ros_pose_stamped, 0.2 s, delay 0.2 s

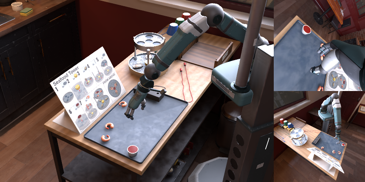R 137 608 972, 27 -14 -95, -26 94 -21, 60, tips 15 9 124, 24 84 125, 7 84 125. Base. Camera -990 1106 2016, 73 -33 -60, -41 -91 -1
pose: {position: {x: 0.1368, y: 0.6082, z: 0.9722}, orientation: {x: -0.144, y: 0.978, z: -0.089, w: 0.123}}
gripper: {position: 0.0598}
thumb: {thumb_x: 0.0148, thumb_y: 0.0091, thumb_z: 0.1245}
index: {index_x: 0.0242, index_y: 0.0839, index_z: 0.1249}
middle: {middle_x: 0.0067, middle_y: 0.0838, middle_z: 0.1250}
base: {forward: 0.0000, left: 0.0000, turn_left: 0.000}

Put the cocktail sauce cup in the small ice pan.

pose: {position: {x: 0.0387, y: 0.6680, z: 0.9422}, orientation: {x: -0.064, y: 0.997, z: -0.025, w: 0.040}}
gripper: {position: 0.0601}
thumb: {thumb_x: 0.0148, thumb_y: 0.0088, thumb_z: 0.1245}
index: {index_x: 0.0241, index_y: 0.0840, index_z: 0.1249}
middle: {middle_x: 0.0067, middle_y: 0.0839, middle_z: 0.1250}
base: {forward: -0.0003, left: 0.0000, turn_left: 0.000}
